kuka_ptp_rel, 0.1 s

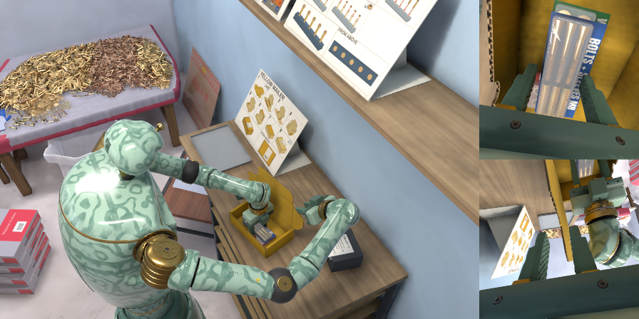R joints 77 35 -57 66 147 -104 -41, 573 -156 226, -13 76 -64, -98 -17 0, 26. L joints 55 -1 -61 75 84 -126 25, 468 -30 27, 0 1 -100, 98 18 0, 53. Torso joints 309. Base. Camera 21 -848 1346, 30 64 -71, 89 -46 -4

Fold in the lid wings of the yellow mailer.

L: PTP_REL {A1 1.26, A2 0.12, A3 0.19, A4 1.73, A5 3.33, A6 -3.23, A7 3.16}
